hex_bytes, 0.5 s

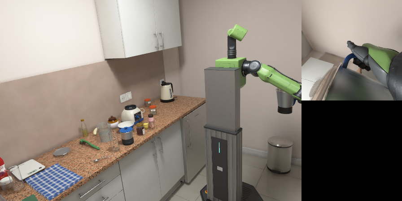R 1003 544 1681, -77 -33 54, 55 8 83, 0, tips 65 95 79, 22 40 62, 5 41 57, -12 44 54. Base. Camera 1703, -3 29 96, 99 11 0

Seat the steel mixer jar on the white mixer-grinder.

7F77FE8077E57F8827FFF80080080080080080080080080080080080083A80084A
